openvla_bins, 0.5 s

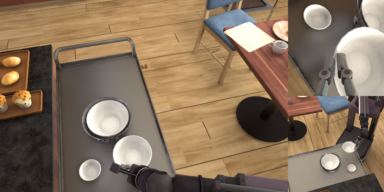R -69 243 755, -57 3 82, 31 -92 24, 3. Camera 1757, 0 -60 -80

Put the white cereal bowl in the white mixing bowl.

121 119 136 129 131 130 0
